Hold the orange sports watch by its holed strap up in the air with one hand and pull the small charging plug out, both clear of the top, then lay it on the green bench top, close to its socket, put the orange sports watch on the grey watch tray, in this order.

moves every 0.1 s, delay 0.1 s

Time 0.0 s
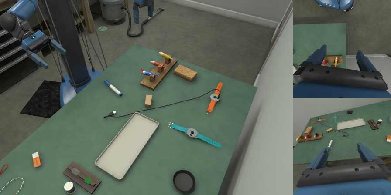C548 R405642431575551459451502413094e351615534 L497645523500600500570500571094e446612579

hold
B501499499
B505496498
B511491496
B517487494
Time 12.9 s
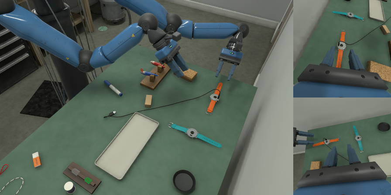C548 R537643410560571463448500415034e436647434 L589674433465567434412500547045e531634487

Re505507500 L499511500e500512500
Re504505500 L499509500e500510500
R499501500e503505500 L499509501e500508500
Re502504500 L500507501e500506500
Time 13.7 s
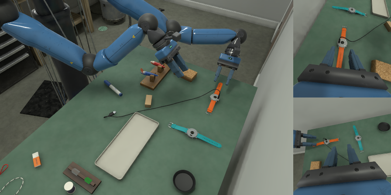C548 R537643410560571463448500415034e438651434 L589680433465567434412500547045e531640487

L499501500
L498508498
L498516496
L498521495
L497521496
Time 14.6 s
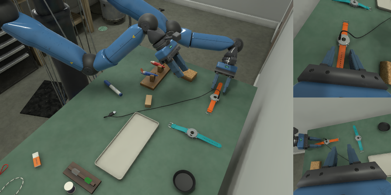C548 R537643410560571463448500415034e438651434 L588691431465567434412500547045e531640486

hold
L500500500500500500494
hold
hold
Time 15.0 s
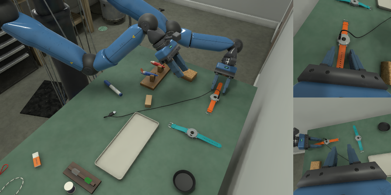C548 R537643410560571463448500415034e438651434 L588691431465567434412500547045e530640486

hold
hold
L500500500500500500494
hold
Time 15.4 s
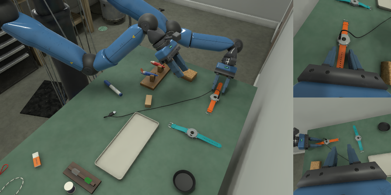C548 R537643410560571463448500415034e438651434 L588691431465567434412500547033e531640486

L499500500500500500494
hold
L500500500500500500494
hold
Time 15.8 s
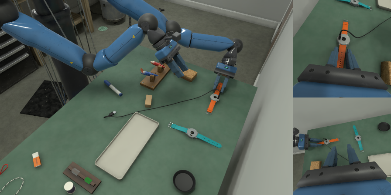C548 R537643410560571463448500415034e438651434 L588691431465567434412500547021e530640486

L500500500500500500494
hold
L500500500500500500494
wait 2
R501499501501500500500 L499491500
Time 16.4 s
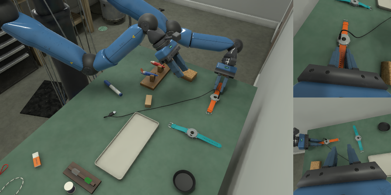C548 R537643410560571463448500415034e438651434 L588691431465567434412500547021e531640486

R502499501501501500500 L497482499500501499500
R504499502502501500500 L495473498499502497500
R505499503503501500500 L494467497497503494500
R506498504504502499500 L493469496496504489500
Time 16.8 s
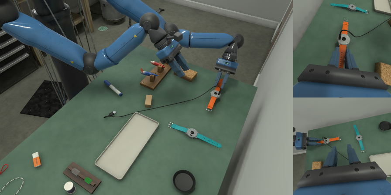C548 R539643411560572464446502416034e440649434 L586681430467568434413505549021e527645486

R507498505504503499500 L492475496495506486500
R509498506505503500500 L492479496494507485500
R511498507506503500500 L493482496494507485500
R512498508506503499500 L494484496494507485500
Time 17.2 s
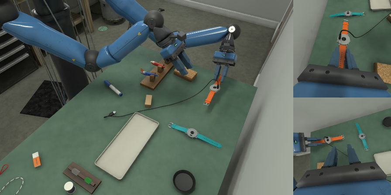C548 R543642414558574467442509419034e443645435 L583671429477569431422529555021e521652486

R512498508506503499500 L494485496494507485500
R512497508507503499500 L493484496494507484500
R512497508507503499500 L493484496494507484500
R512497508507503499500 L493484496494506485500
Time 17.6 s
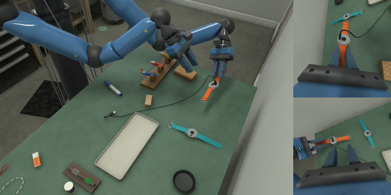C548 R548642416558576471439517423034e446640435 L580665427485568428435549559021e518656486

R512497508506503499500 L494484496494506485500
R512497507506503499500 L494484496494507485500
R511497506506503499500 L493483496495507485500
R510500504505503499500 L493484496495506485500
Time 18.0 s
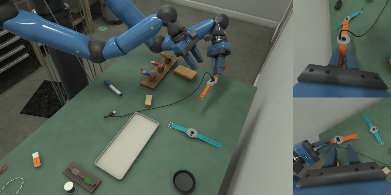C548 R553641420558578476436525428034e449634435 L578658425493564423455567559021e514659487

R510501502503502499500 L494486497495505487500
R508502499502501500500 L496489498496504490500
R507503498 L497492499497503493500
R505504498 L498496499
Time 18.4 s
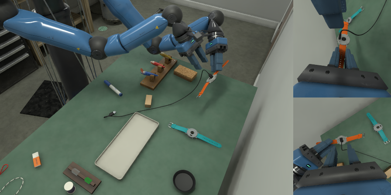C548 R557642420557579478434528431034e451630435 L575653424499559420473577557021e512662487

R503502498
hold
R500500499
hold
hold
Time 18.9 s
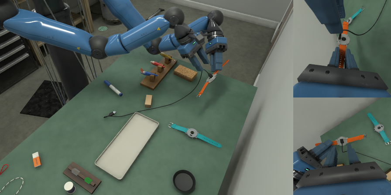C548 R559643419557579478434528431034e452629434 L575652424499559419474578557021e511662487

R504503498
R508507495
R512510492
R514512490
R512509491
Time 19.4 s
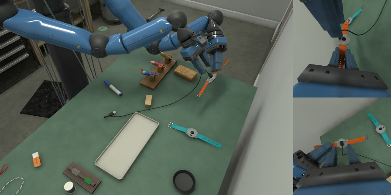C548 R562646417557579478434528431034e453626433 L575652424499559419474578557021e511662487

R510507493
R509506495
R507505496
R503503498
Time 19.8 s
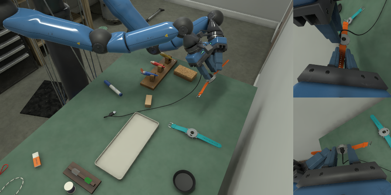C548 R567650414557579478434528431034e455619432 L575652424499559419474578557021e511662487

R501500499
hold
R500499500500500500494
hold
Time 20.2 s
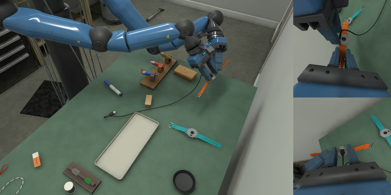C548 R568650413557579478434528431034e456617431 L575652424499559419474578557021e511662487

hold
R499500500500500500494
hold
R499500500500500500494
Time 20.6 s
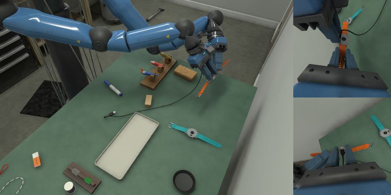C548 R568650413557579478434528431023e456617431 L575652424499559419474578557021e511662487

hold
R500499500500500500494
hold
R500499500500500500496
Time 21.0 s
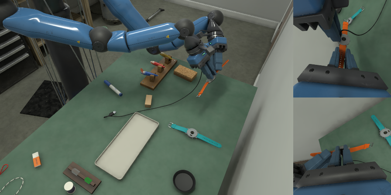C548 R568651413557579478434528431012e456617431 L575652424499559419474578557021e511662487

hold
R499499500500500500496
hold
hold
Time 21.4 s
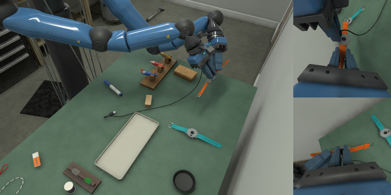C548 R568650413557579478434528431012e456617431 L575652424499559419474578557021e511662487

R498498501
R496497502
R492494505
R488493507499500500500
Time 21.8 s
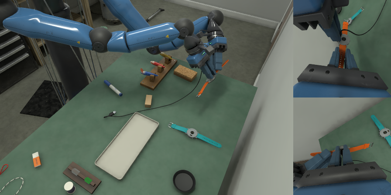C548 R567650414557579478434528431012e455619431 L575652424499559419474578557021e511662487

R482500510497498500500
R476510511494495500500
R475528509491493499500
R480542506488491499500
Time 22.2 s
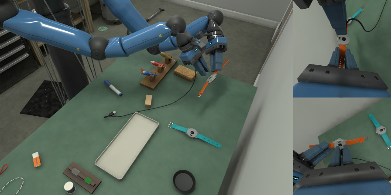C548 R560650418558578476437525427012e450632434 L575652424499559419474578557021e511662487

R489547503487489497500
R498544500487488496500
R507540498488487494500
R516535496489487493500
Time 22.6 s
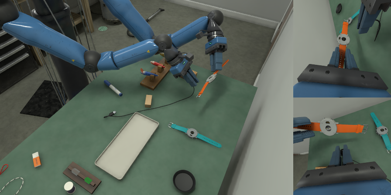C548 R555669419565570472450512414012e439649436 L575652424499559419474578557021e511662487

R521533495490487493500
R523531495492488493500
R520526495494491494500
R517519495496495496500
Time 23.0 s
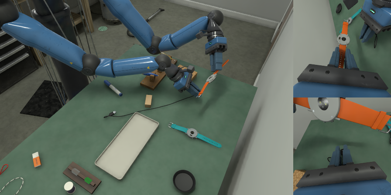C548 R563684417577559476468502405012e438651434 L575652424499559419474578557021e511662487

R513512497
R509507498
R504503499
R501500499500499500500
